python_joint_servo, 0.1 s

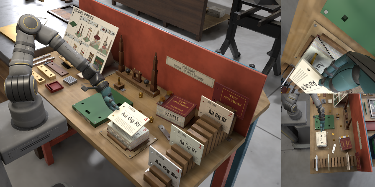R joints -57 51 -66 131 -35 25 -43, 351 -228 986, -11 -99 9, 23 -11 -97, 0, tips 15 34 104, 18 44 105, 5 45 104. Torso joints 592. Base. Camera -235 -948 1765, 56 57 -60, 72 -69 3
arm.servo_j([-0.986, 0.890, -1.158, 2.286, -0.607, 0.429, -0.750])
arm.gripper.move(0.000)
arm.move_thumb(0.015, 0.034, 0.104)
arm.move_index(0.018, 0.044, 0.105)
arm.move_middle(0.005, 0.045, 0.104)
torso.move(0.592)
base.move(0.000, 0.000, 0.000)

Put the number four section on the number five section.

arm.servo_j([-0.935, 0.884, -1.105, 2.249, -0.604, 0.491, -0.810])
arm.move_thumb(0.022, 0.068, 0.083)
arm.move_index(0.016, 0.025, 0.094)
arm.move_middle(0.004, 0.034, 0.098)
